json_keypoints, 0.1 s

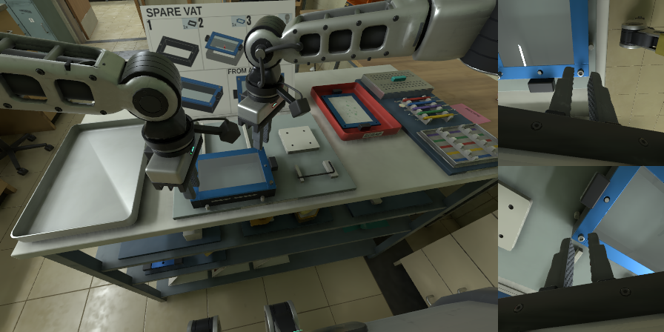R 459 -101 79, 0 0 -100, -72 70 0, 18. L 353 60 78, 0 0 -100, -97 26 0, 18. Base. Head -10 50. Camera 116 -13 412, 63 -11 -77, -17 -99 0
{"right": {"points": [459.4, -100.0, 198.6, 473.0, -113.8, 78.6, 445.7, -87.3, 78.5]}, "left": {"points": [353.3, 59.9, 198.0, 335.1, 65.0, 78.0, 371.8, 55.1, 78.0]}, "base": [0.0, 0.0, 0.000], "head": [-0.168, 0.879]}

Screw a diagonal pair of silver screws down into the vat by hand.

{"left": {"points": [353.4, 59.7, 198.0, 335.1, 64.6, 78.0, 371.8, 55.0, 78.0]}, "base": [0.0, 0.1, 0.000]}
